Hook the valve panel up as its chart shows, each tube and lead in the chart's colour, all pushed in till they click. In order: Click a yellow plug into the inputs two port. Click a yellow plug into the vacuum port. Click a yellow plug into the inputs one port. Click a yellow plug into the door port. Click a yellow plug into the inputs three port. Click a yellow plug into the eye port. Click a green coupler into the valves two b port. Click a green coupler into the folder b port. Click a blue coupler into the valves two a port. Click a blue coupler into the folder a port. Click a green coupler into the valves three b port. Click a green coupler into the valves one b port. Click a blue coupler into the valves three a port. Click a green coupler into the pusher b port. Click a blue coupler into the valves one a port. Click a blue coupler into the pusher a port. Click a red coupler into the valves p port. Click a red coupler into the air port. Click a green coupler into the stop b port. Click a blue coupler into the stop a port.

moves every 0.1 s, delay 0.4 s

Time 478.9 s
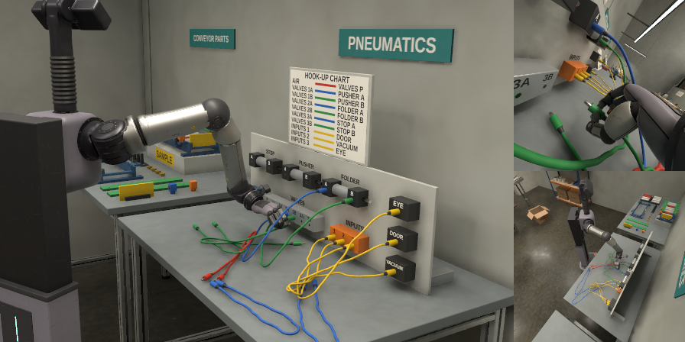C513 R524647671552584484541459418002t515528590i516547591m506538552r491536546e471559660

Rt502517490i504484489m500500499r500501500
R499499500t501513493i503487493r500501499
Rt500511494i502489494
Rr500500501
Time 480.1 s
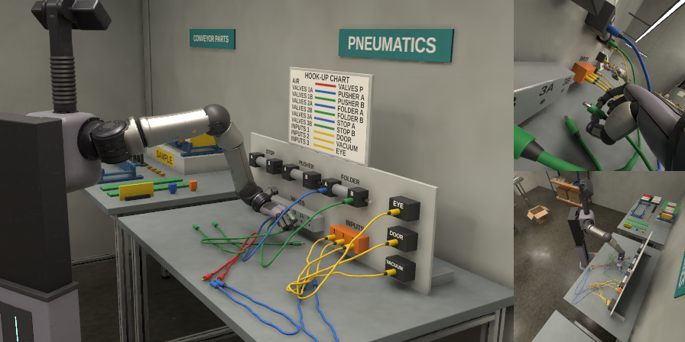C513 R529648673552584485541459418003t515527590i517547592m506538552r491537547e471562662

hold
hold
hold
hold
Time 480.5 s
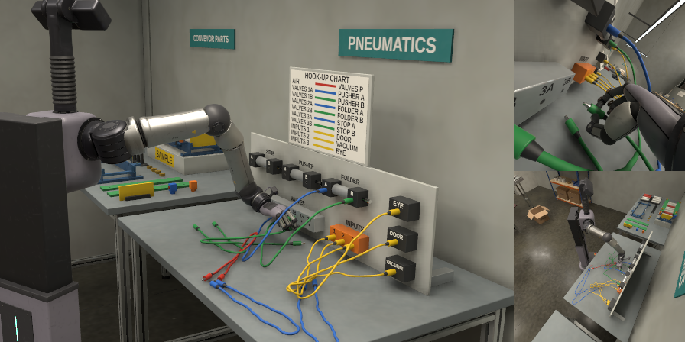C513 R529648673552584485541459418003t515527590i517547592m506538552r491537547e471562662

hold
hold
hold
hold
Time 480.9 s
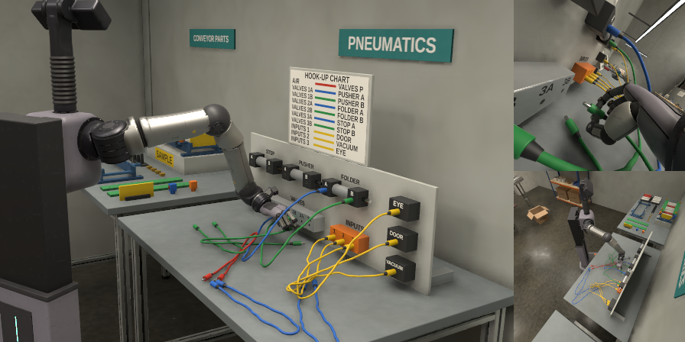C513 R529648673552584485541459418003t515527590i517547592m506538552r491537547e471562662

hold
Rt503512495i501488492
hold
hold
hold
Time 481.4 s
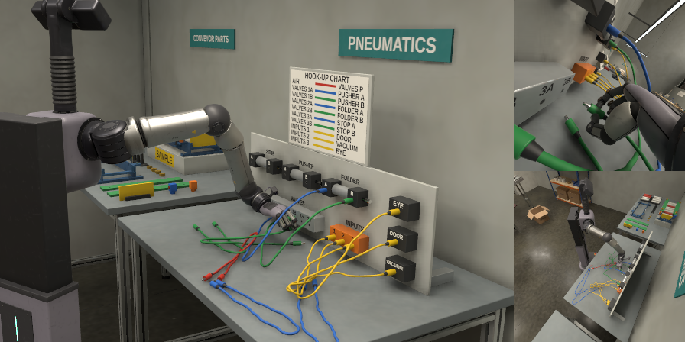C513 R529648673552584485541459418003t515527590i517547592m506538552r491537547e471562662

hold
hold
R501499501499500501500
R503499502499499502500
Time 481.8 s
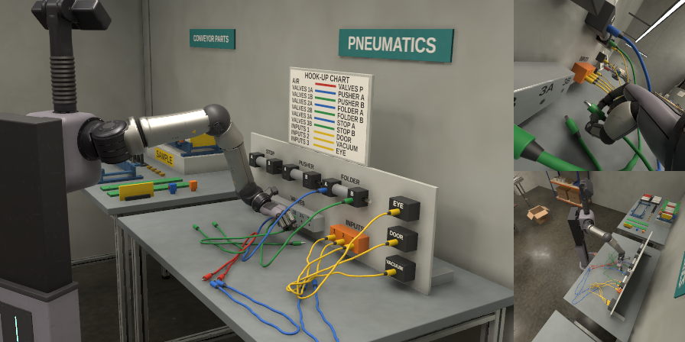C513 R529648673552584485541459418003t516527590i515547592m506538552r491537547e471562662

R504499503498499503500
R505498503498499503500
R505498503498499504500t500512495
R505498503498499504500
R505499503498499504500
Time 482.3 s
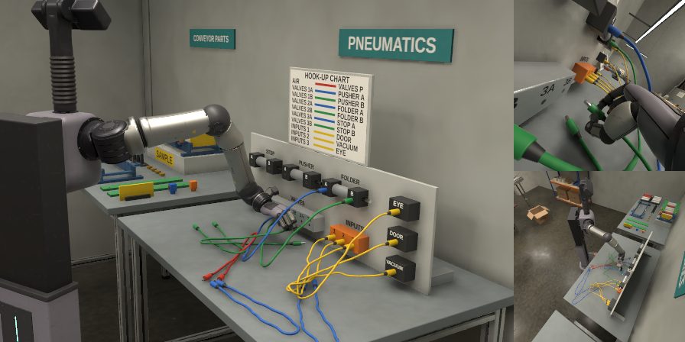C513 R529648674551585484542459419004t517527590i515547592m506538552r491537547e471562662

R505499503498499503500
R505499503498499503500
R505499503498498503500
R505498503498498503500
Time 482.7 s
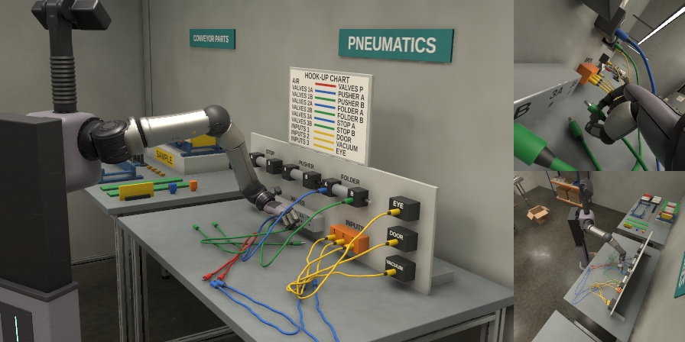C513 R531648674547586483545459420004t516527590i515547592m506538552r491537547e471563663

R505499504498499503500
R505499504499499503500
R504499504
R504499503
